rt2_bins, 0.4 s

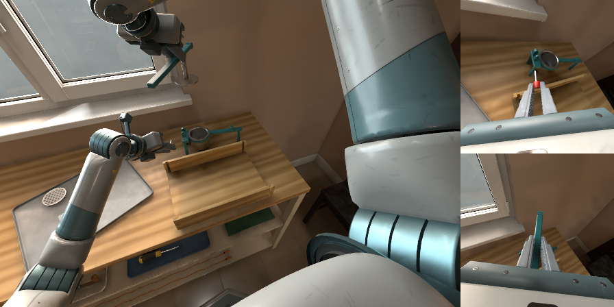R 706 -191 468, 59 -48 -64, -63 -77 0, 18. L 684 -87 159, 44 -55 -71, -35 -83 43, 16. Base. Camera 126 -40 677, 59 -33 -73, -49 -87 0

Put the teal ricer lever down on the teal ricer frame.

0 139 118 138 127 127 187 254 139 95 103 120 141 136 255 128 128 128
